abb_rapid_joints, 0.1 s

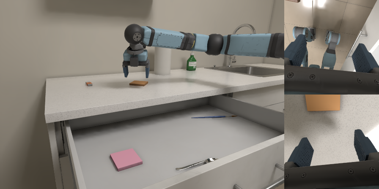R joints 92 82 -86 80 72 -106 -61, 489 -786 214, -20 -28 -94, -82 57 0, 83. L joints 97 5 -89 86 -84 92 -99, 550 -86 225, 0 0 -100, 0 -100 0, 94. Torso joints 186. Camera 827 -63 340, -43 -86 -27, -89 45 0
T_ROB_R: MoveAbsJ [91.8,82.3,-86.2,79.7,71.6,-105.8,-61.0], vmax, fine, tool0;
T_ROB_R: g_MoveTo 83.4;
T_ROB_L: MoveAbsJ [96.6,5.5,-89.2,86.3,-83.6,91.8,-99.0], vmax, fine, tool0;
T_ROB_L: g_MoveTo 94.0;
Set_torso [186.1];

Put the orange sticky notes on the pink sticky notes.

T_ROB_R: MoveAbsJ [91.2,83.7,-85.8,77.9,71.1,-105.2,-62.1], vmax, fine, tool0;
T_ROB_R: g_MoveTo 94.0;
